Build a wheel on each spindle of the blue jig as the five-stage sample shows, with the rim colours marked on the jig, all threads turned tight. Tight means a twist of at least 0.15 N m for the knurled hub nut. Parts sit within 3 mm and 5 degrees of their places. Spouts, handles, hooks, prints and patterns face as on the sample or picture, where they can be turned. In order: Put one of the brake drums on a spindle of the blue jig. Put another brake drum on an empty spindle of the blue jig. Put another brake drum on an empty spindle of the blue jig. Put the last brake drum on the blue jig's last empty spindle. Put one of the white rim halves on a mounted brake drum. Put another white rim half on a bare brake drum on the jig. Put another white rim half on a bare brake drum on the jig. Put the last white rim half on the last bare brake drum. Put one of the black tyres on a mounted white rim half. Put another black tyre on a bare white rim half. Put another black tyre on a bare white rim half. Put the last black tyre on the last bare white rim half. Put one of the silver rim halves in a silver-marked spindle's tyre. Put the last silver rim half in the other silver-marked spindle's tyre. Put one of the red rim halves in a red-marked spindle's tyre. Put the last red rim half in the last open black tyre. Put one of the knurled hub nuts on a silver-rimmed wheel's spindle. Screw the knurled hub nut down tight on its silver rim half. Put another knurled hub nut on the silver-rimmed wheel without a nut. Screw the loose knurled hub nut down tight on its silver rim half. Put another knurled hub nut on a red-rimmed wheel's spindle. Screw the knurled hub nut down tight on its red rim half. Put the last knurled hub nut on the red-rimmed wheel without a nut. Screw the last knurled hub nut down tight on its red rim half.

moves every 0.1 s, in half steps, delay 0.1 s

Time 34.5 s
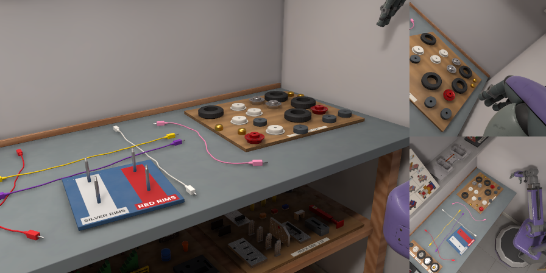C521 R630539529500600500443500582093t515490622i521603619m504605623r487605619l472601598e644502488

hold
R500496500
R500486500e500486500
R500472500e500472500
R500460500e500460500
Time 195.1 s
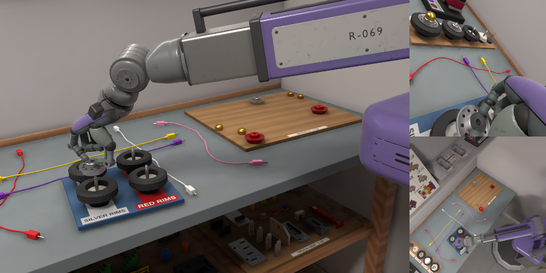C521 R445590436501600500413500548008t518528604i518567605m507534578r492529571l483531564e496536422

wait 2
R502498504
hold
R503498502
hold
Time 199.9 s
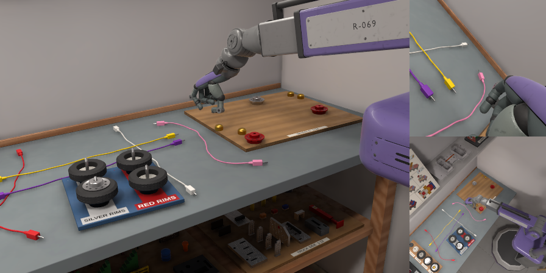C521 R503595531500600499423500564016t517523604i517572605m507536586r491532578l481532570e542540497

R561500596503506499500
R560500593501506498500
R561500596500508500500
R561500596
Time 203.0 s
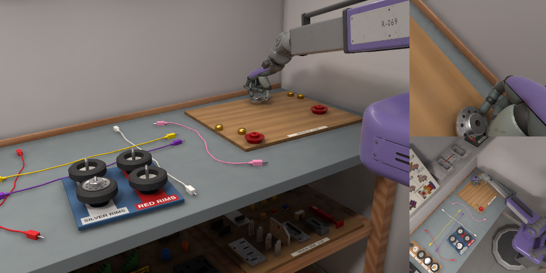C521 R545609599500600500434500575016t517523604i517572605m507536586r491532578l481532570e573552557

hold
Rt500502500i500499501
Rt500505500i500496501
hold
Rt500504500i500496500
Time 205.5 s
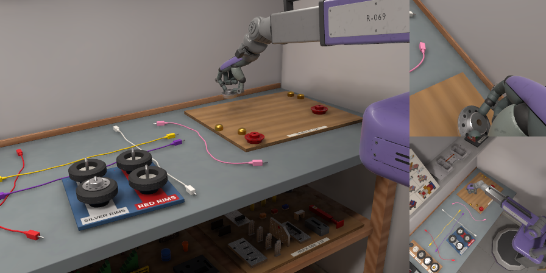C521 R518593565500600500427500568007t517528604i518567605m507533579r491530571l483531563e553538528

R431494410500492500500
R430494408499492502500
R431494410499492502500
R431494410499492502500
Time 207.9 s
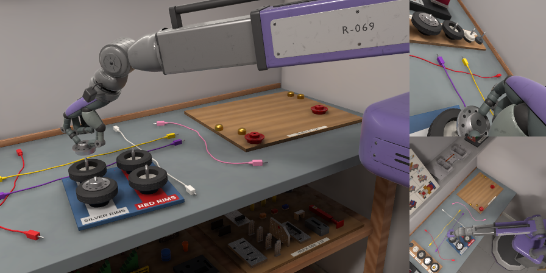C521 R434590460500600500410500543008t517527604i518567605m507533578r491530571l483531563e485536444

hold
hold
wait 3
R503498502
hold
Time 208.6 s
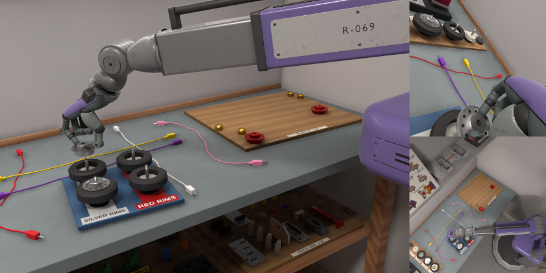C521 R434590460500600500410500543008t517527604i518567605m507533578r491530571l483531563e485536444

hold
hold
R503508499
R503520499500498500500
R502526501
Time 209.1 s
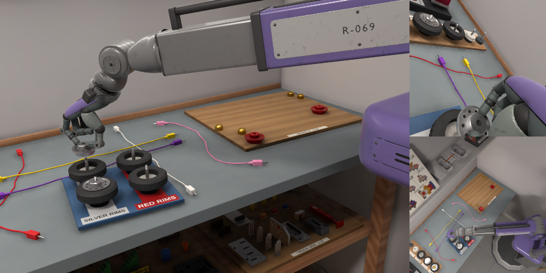C521 R434591460500600500410500543008t517527604i518567605m507533578r491530571l483531563e485537444

R502524501500500500500
R502524501
R501524498t500501499
R503524499t500501500i500499500r500500499
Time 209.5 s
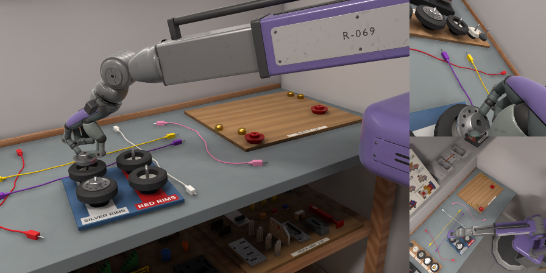C521 R434597460500600500409500542008t517527604i518567605m507533578r491530571l483531563e484542444

R502518501t500499500i500501500r500500501l501500500
R502510501r499500500l499500500
Rt500499500i500501500r500500499l499500500
R503498499t500499500i500502500r500500499l501500500
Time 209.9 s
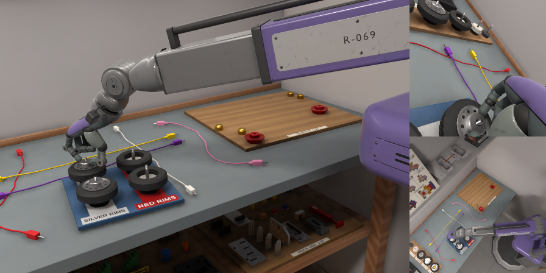C521 R434601460500600500409500542009t518526604i518568605m507533578r491530572l482531563e484545444

R503496499t499496500i499504500l501500500
Ri499505500
R502496501t500498500m500501502r500500502l500500502
Ri500501500m500502505r500501503
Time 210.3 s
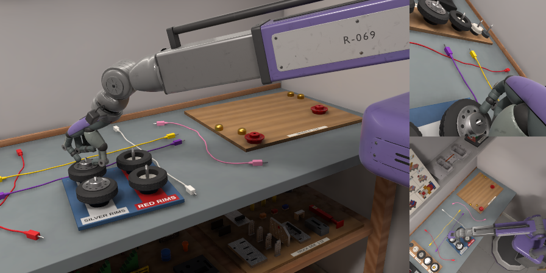C521 R434601460500600500409500542015t517523604i517572605m507533578r491530572l482531563e484545444

Rm500502506r500501503l500502504
R503496499i500499500m499502505r500501503l500502504
R510482504m499501504r500501503l500501502
R520468510500498500500l500501502
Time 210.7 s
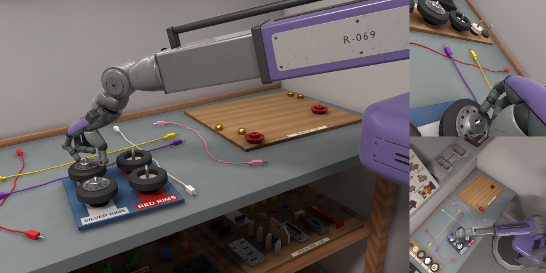C521 R434601460500600500409500542016t517523604i517572605m506536585r491531576l482532567e484545444

R545464523500494500500l500500503
R570470536500492500500r500500501
R588482547500492500500
R593492550500490500500
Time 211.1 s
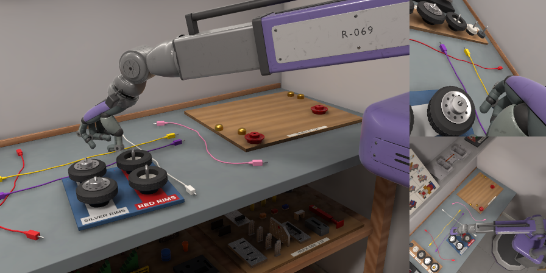C521 R442595465500600500408500539016t517523604i517572605m506536586r491531578l482532570e492540448

R595500551500490500500
R598502551500490500500
R598502551500490500500
R597502552501490498500
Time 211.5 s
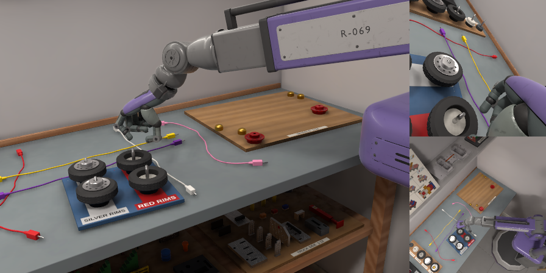C521 R464594476499600500405499532016t517523604i517572605m506536586r491531578l482532570e511539457

R595502551499490497500
R595502551498490499500
R597502552500490500500
R598502551501490498500
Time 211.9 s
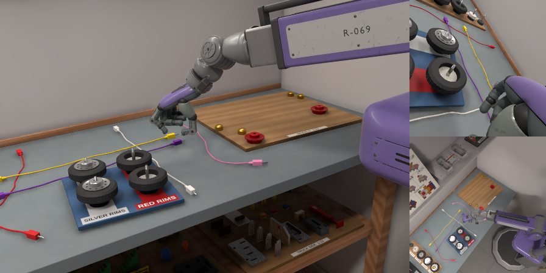C521 R484595487499600499403500525016t517523604i517572605m506536586r491531578l482532570e529539467

R598502551501490498500
R595502551501490498500
R595502551500490500500
R597502552500490500500
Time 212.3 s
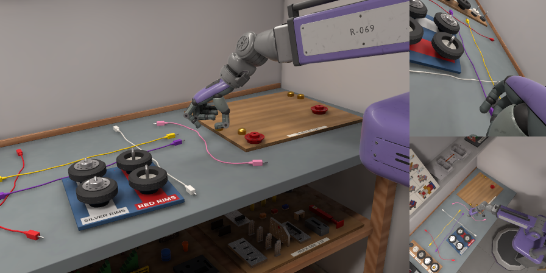C521 R504596497500600500401500517016t517523604i517572605m506536586r491531578l482532570e546540476

R597506552501490498500
R593510550499490497500
R587516546499492497500
R575522539501492498500
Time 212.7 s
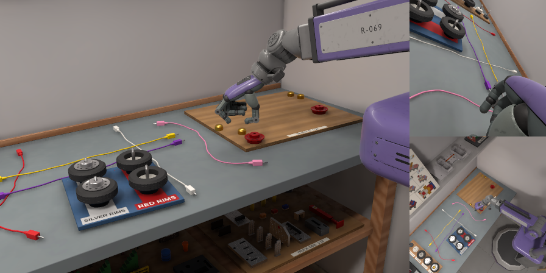C521 R524598508499600500401499510016t517523604i517572605m506536586r491531578l482532570e562541487

R551526524
R528526515
R512516507
R503506502
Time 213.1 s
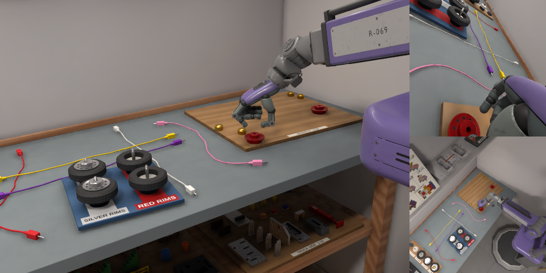C521 R533603513499600500400499507016t517523604i517572605m506536586r491531578l482532570e571545493

hold
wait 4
R501500498
hold
hold
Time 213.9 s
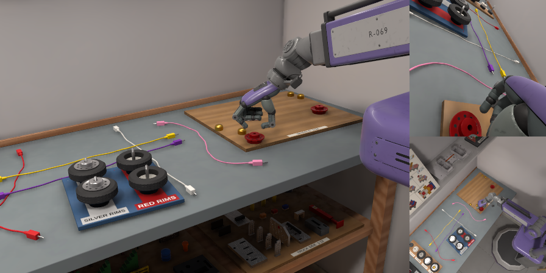C521 R533603513500600500400500507016t517523604i517572605m506536586r491531578l482532570e571546493

R500498500
hold
R502502501
R503510499
R503518499
R503520499
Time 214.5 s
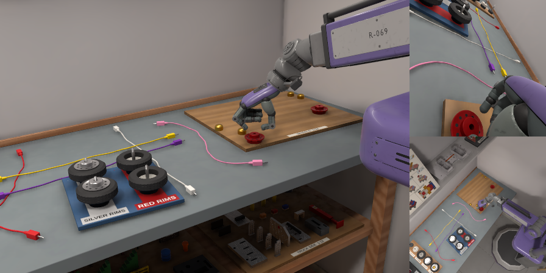C521 R533605513500600500400500507016t517523604i517572605m506536586r491531578l482532570e571547493

R502520501
R500516500
R500510500
hold
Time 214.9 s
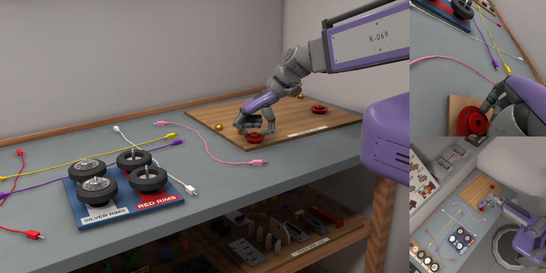C521 R533609513500600500400500507016t517523604i517572605m506536586r491531578l482532570e571550493

hold
Rt500502499i500499500
Rt500505499i500496500
Rt500505500
Rt500504500i500496500
Rt500498500i501496500
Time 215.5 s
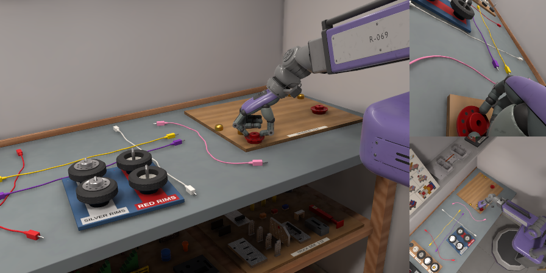C521 R533609513500600500400500507011t517526604i517570605m506536586r491531578l482532570e571551493

Ri501496500
Ri501496500
Rt500501500i500499500r500500499
R503500499t500503500m500499497r500499496l501500498
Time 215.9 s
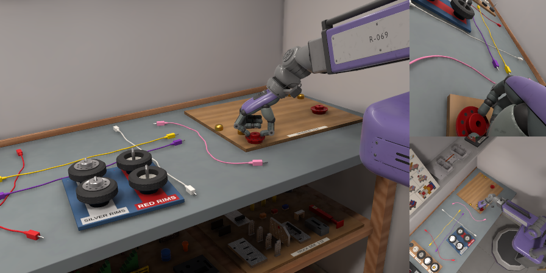C521 R533609513500600500400500507011t517525604i518565605m506536586r491531578l482532570e571551493

Rt500504499i499499499m501498496l501499496
Ri500498499m501498496r500499496
Rm500499496r500499496l501500497
Rr500499496l501500498
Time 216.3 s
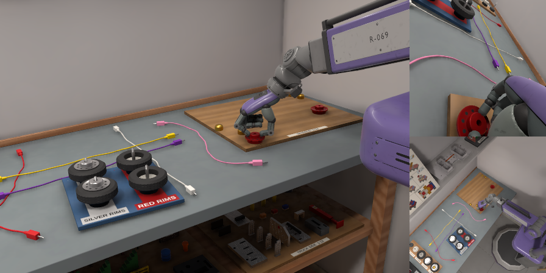C521 R533609513500600500400500507007t517527604i518566604m507534582r492530574l482531566e571551493

R500496500m500500497
R498480499
R495460497
R477438484r500500498l501500500
R454430472
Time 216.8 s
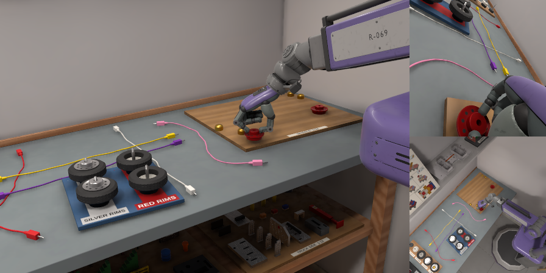C521 R533605513500600500400500507007t518528604i518566605m507534579r492529572l483531564e570547493

R431440455
R417462444499502502500
R410478436
R411488431499502502500
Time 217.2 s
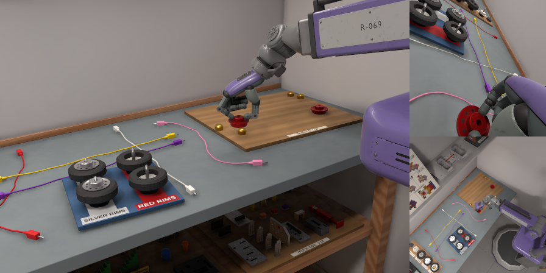C521 R520594505500600500400500508007t518528604i518566605m507534579r492530572l483531564e560538485

R413492428499502502500
R417492425499502502500
R419492422499502502500
R421492419499504502500
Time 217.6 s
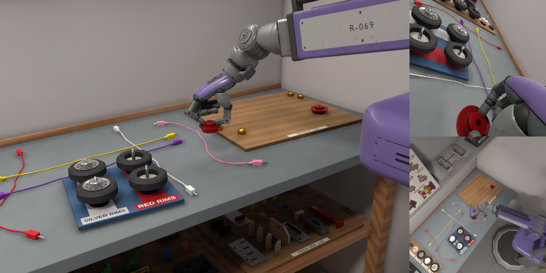C521 R501592490500600500400500509007t518528604i518566605m507534579r492530572l483531564e545536473

R424492413
R428492411
R433492410499502502500
R435492406
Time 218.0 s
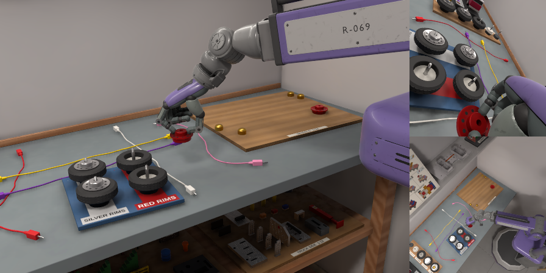C521 R485590472500600500401500511007t518528604i518566605m507534579r492530571l483531564e532535459

R442494411500502500500
R450498418
R466502437499502502500
R480504460
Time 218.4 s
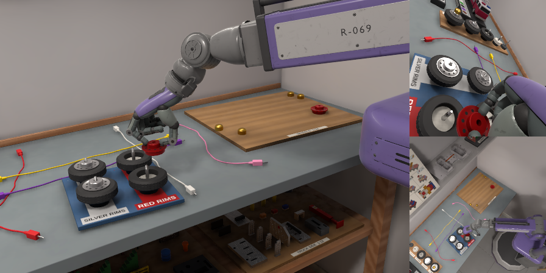C521 R472589454501600500401501513007t518528604i518566605m507534579r492530571l483531564e522534443

R491504480
hold
hold
hold
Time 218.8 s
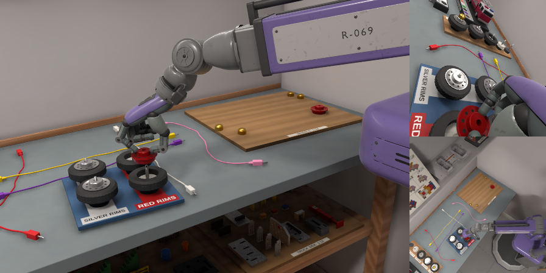C521 R469590448500600500401500514007t518528604i518566605m507534579r492530571l483531564e519535439

hold
hold
R503498502
hold
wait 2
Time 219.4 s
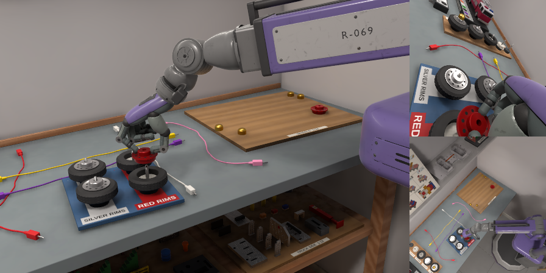C521 R469590448500600500401500513007t518528604i518566605m507534579r492530571l483531564e520535439

R503510499
R504522500
R503526499
R502524501
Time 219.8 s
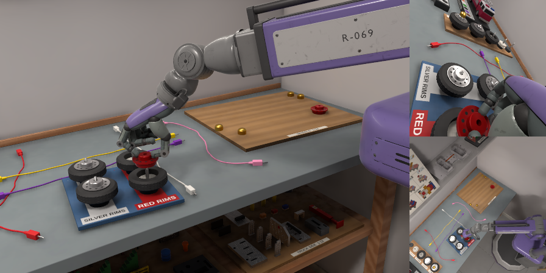C521 R469593448500600500401500513007t518528604i518566605m507534579r492530571l483531564e520537439

R502524501
R502524501t499501500
R503524499t499500500i500499500r500500499
R503520499t500499500i500501500r500500501l501500500
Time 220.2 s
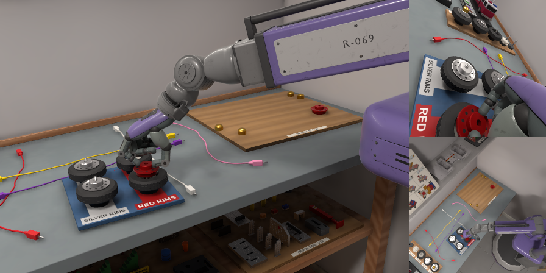C521 R469599448500600500401500513007t517527604i518566605m507534579r492530572l483531564e520542439

R502510501r499500500l499500500
Rt500499500i500501500r500500499l499500500
R502498501t500499500i500501500r500500499l501500500
R503496499t500496500i500504500l501500500
Ri499504500
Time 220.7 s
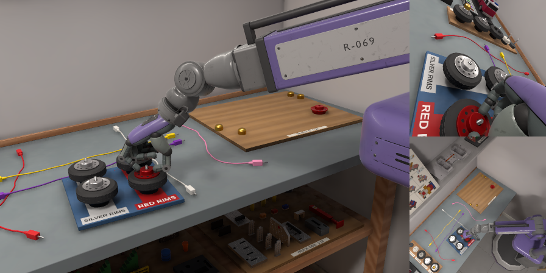C521 R469601448500600500401500513010t517526604i518568605m507534579r492530572l482531563e519544439

Rt499498500m500501503r500501502l500501502
Rm500501505r500501503
Rm500501503l500500502
R502496504m500501503r499501503l500500502
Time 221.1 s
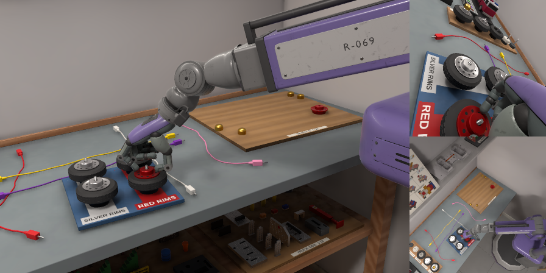C521 R469601448500600500401500513015t517523604i517572605m507535581r492530573l483531565e520544439

R507488516500502500500m499501503r499501503l500501505
R513480532500506500500t501500500l500500504
R525480558500510500500m500501503r500500502l500501502
R534486582500514500500l500501502
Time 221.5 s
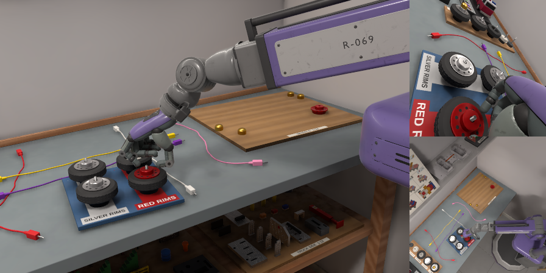C521 R470600450500600500401500514016t516523604i517572605m506535585r491531577l482532568e520542441

R543492594500516500500
R549496600502518501500
R554498599502518501500
R555498597501518498500
